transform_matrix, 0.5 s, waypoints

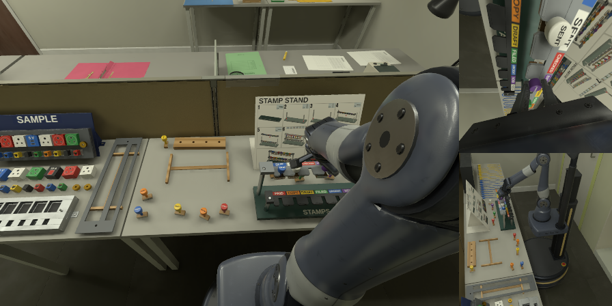R 389 -180 193, 24 -44 -86, 88 47 0, 27. Head -3 50. Camera 17 149 717, 64 -3 -77, -5 -100 0
matrix: -0.406 0.882 0.240 0.389 0.763 0.472 -0.441 -0.180 -0.502 0.004 -0.865 0.193; gripper: 0.027
head: -0.051 0.871

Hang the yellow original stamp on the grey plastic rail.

matrix: -0.407 0.881 0.240 0.390 0.763 0.472 -0.441 -0.179 -0.502 0.004 -0.865 0.204; gripper: 0.031
head: -0.054 0.872
